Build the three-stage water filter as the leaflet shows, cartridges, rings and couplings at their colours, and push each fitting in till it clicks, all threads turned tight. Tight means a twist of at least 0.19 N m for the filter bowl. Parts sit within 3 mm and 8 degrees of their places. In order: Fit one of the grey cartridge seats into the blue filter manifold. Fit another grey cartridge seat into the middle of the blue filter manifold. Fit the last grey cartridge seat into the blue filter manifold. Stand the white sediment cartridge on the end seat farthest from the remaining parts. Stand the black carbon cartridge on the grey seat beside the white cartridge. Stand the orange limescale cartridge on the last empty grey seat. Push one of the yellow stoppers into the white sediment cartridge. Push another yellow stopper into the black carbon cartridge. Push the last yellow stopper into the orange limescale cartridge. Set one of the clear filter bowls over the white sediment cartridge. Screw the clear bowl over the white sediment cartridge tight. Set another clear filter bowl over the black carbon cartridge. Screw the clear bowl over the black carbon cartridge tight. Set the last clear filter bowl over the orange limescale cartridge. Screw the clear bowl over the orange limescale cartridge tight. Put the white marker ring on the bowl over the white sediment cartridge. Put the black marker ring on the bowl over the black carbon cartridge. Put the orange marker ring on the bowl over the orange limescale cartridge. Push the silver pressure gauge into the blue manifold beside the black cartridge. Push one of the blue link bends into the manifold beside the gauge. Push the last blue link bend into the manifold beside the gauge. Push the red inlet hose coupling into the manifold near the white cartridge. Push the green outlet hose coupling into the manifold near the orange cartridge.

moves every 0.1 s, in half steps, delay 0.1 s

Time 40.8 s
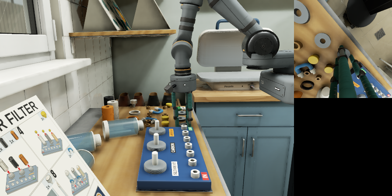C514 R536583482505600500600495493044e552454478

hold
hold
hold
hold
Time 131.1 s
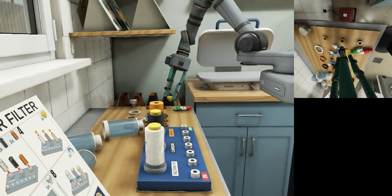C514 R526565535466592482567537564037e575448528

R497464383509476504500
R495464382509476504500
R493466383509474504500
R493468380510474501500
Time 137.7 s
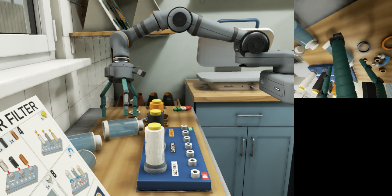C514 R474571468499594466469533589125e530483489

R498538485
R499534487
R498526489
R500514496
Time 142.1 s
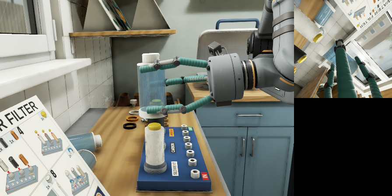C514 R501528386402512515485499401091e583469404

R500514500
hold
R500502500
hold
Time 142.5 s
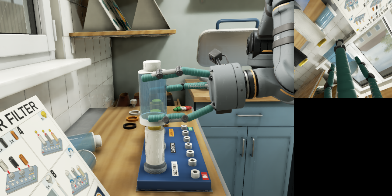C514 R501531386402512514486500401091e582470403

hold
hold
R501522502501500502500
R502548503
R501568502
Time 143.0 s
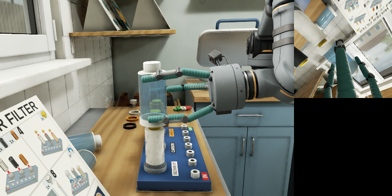C514 R501534387402512514486500401091e582474400

R500576500
R500580500
R500576500
R501558502
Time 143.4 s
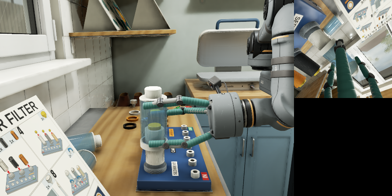C514 R501549387402511514485500401091e580485396

R501538502
R502518499
R502508499
R500504500
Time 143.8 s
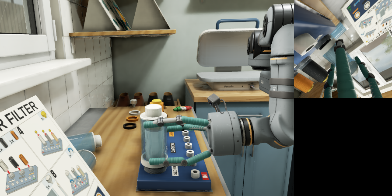C514 R501558387402511514486500401091e580494393

hold
hold
hold
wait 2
R502500499499500498500
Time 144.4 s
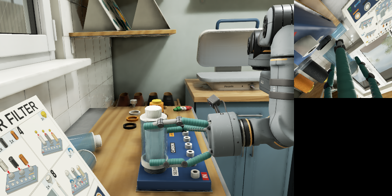C514 R501558387402512514486500401091e580494394

R502504499
R500506500
R500508500
R500510500
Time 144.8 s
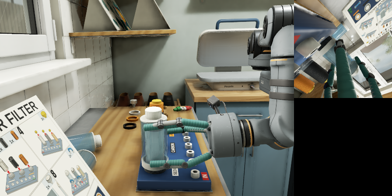C514 R501559387402512514486500401091e580494393

R501510502
R500500500500500500500
hold
hold
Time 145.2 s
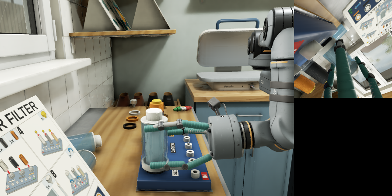C514 R502560386402512514486499401091e580495393

hold
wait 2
R498500501501500497528
hold
hold
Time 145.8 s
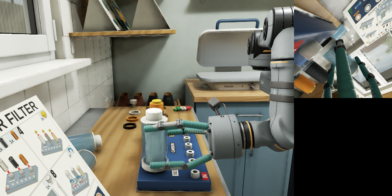C514 R502560386402512514486499401092e580495393

hold
hold
hold
hold
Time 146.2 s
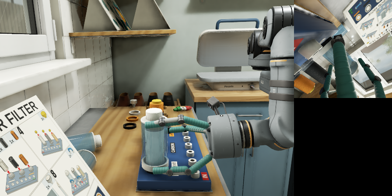C514 R501560387402513514486500401119e579494393

hold
R521486497
R544472495
R559462490
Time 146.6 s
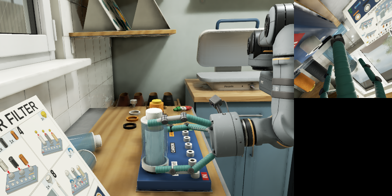C514 R504558386402513514486500401119e581493393

R560462492
R549470492
R530480496
R513490499
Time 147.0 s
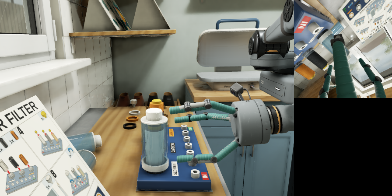C514 R516551385402513514486500401119e590485392

hold
hold
B500500501
B500500507
B500500519
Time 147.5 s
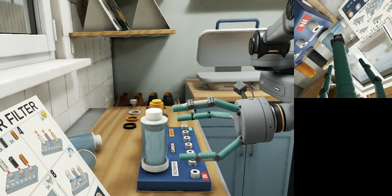C514 R517550384402513514486500401119e592484391

B500500533
B500500545
B500500556
R502500499 B500500565
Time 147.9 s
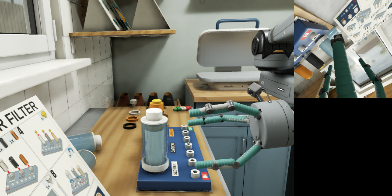C514 R525550373401513505495500400119e600484386

B500500570
B500500573
B500500574
B500500574
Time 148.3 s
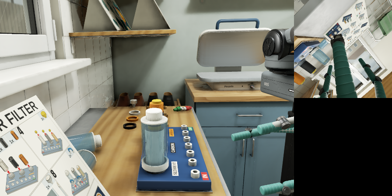C514 R553550346402513482518500402119e625484375

B500500568
B500500561
B500500552
R498500500 B500500541
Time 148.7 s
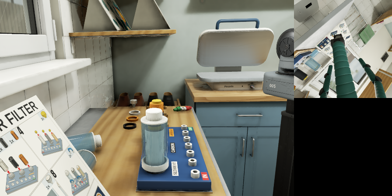C514 R581550329408513463537500407119e645485372

B500500528
B500500514
hold
hold
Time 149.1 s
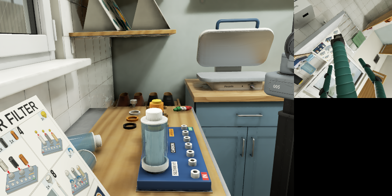C514 R592550324411513457544500410119e650484372

hold
hold
R496500504500502498460
R473494521497510488460
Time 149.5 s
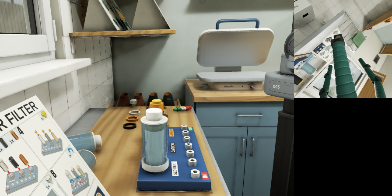C514 R592550324411513457544500410119e650484372

R446488541493518476460
R421484560492526463460
R404480571490530455460
R396480574491534451460
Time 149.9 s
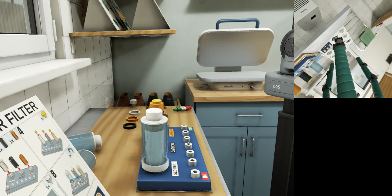C514 R581548332409526467532490406098e641474376

R396478574491534449500
R400478575491534451500
R400478575491536451500
R400478575493536452500
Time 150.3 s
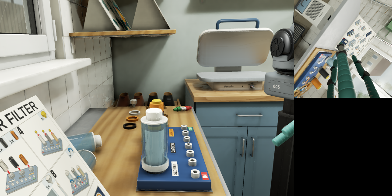C514 R559544348419556485501477403062e616453393

R400476573491534451500
R400476571491532451500
R398476572491534451500
R400476571491534451500
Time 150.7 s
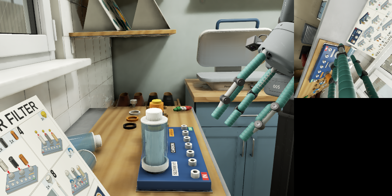C514 R538539365442582499467476409058e596445411

R404478571491532453500
R416482561490528457500
R425482556490524461500
R433486548492522465500
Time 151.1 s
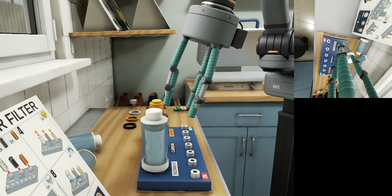C514 R515533381478597503437488423058e570452420

R446492541496518472500
R456498532497514478500
R471506520499510486500
R487516511498506492500
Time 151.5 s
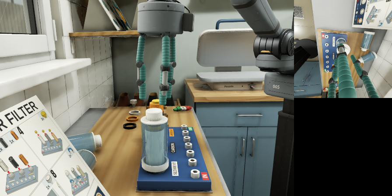C514 R504530388497600500427498431058e556463420

R500516502
R502510500
R502506498
hold
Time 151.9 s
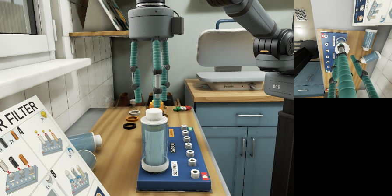C514 R503533390500600499425500433058e552467421

hold
hold
R502520500502500500492
R502538500
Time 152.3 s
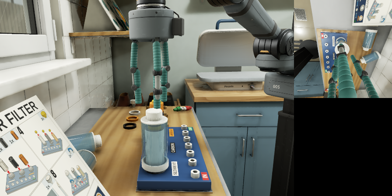C514 R503534390500600500425500433058e552467421

R500540500
R500532500
R502518500
hold
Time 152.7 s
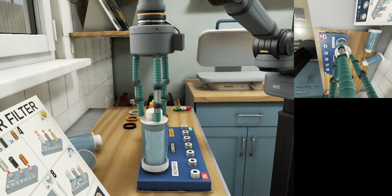C514 R503542390500600501425501433050e553467421

hold
R498498500500500500477
R498500500
hold
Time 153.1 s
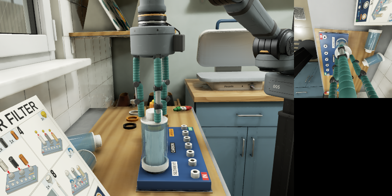C514 R503542390500600501425500433044e553467421

hold
hold
hold
hold
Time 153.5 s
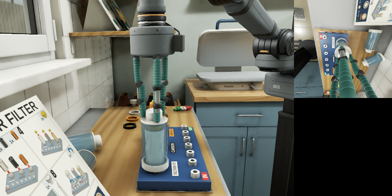C514 R503542390500600501425501433039e553467421

hold
hold
hold
R500500500500544500500
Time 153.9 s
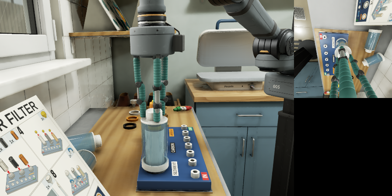C514 R503542390500600501425501433038e553467421

R500500500500590500500
R500500500500608500500
R500500500500606500500
R500500500500606500500
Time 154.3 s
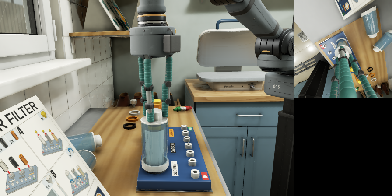C514 R503542390500600501400500500038e553467420

R500500500500606500500
R500500500500608500500
R500500500500608500500
R498500500500606500500
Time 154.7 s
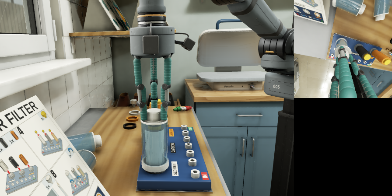C514 R503542390500600500424500565038e554467418

R498500500502606500500
R498500500502608500500
R498500500500608502500
R498500500500606502500
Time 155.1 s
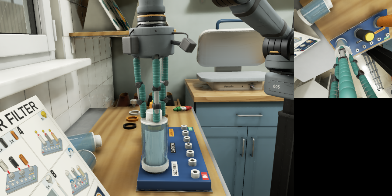C514 R503542390501600500504499600038e555468416

R498500500502606502500e507514486
R498500500502608502500
R498500500502608502500
R498500500502606502500
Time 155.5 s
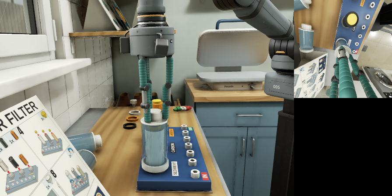C514 R503542390501600500568499573038e556470415

R498500500502606502500
R498500500502606502500
R498500500502606500500e503524490
R498500500502606500500
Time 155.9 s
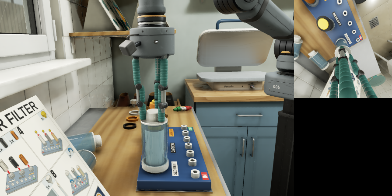C514 R503542390501600500600499502038e556473413

R498500500502608500500
R498500500502608500500
R500500500502606500500
R500500500502608500500
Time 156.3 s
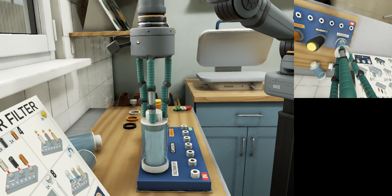C514 R503542390500600500563500423038e557479411

R500500500502600500500
R498500500502562500500
R498500500502522500500
hold
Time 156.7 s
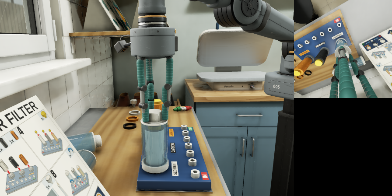C514 R503543390500600500520500402038e556482411

hold
R502500500502492500511
R504500502502480500500e502500496
R504500502502444498500
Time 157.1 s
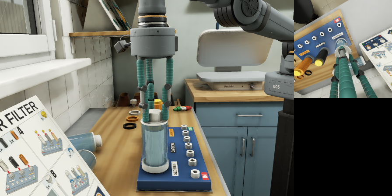C514 R503543390500600500523500403040e557481411

R504500500500408498500
R502500500500392500500
R500500500500390500500
R500500498500388500500
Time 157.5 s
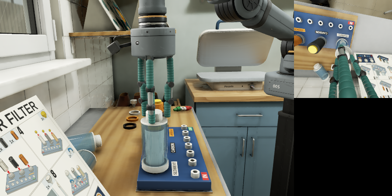C514 R504543390500600501579500438049e557478411

R498500500500388500500
R500500500500388500500
R500500500500390500500e500488504
R500498500500390500500
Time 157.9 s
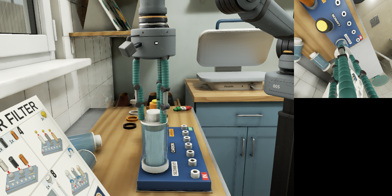C514 R504543390500600501598500518049e557473412

R500500500500388498500
R500500500500388498500
R500500502498390498500
R502498500498388498500
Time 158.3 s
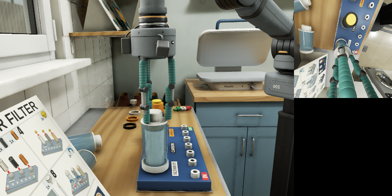C514 R504543390500600501553499585049e557470414

R500498500500388500500
R500500500500388500500
R500500500500390498500
R500500500500388498500
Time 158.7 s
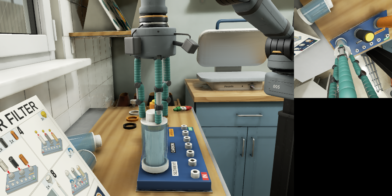C514 R504542390500600501462499593049e556467417

R500500500500388500500
R500500500498388500500
R502500500500388498500
R500500502500390498500
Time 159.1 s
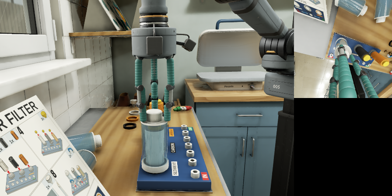C514 R504542390500600501406500533049e555466419

R500502500500398498478
R500500500500434500500
R500500498500474500500
hold
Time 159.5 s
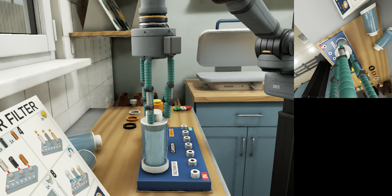C514 R503543390500600501402500483041e554466420

R502500502
hold
hold
hold
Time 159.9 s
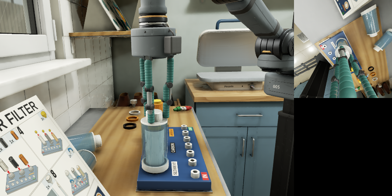C514 R503543390500600501401500483040e554466420

hold
R502500502500544500500
R502500502500588500500
R502500502500604500500
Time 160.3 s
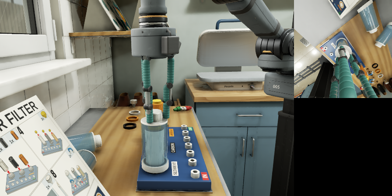C514 R503543390500600501401500514040e554466419

R502500502500606500500e507504488
R502500504500608500500
R502500504500606500500
R502500504500606500500
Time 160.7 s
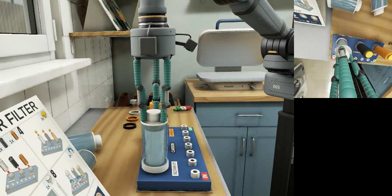C514 R503543390500600501432500573040e555467417

R502500504500608500500
R504500504500606500500
R504500504500606500500
R504500504502606500500
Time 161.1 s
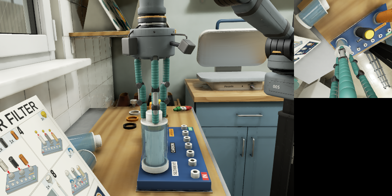C514 R503543390500600500512500599038e556468416

R504500502502608500500
R504500502502608500500e509516488
R504500502502604500500
R506500502502606500500
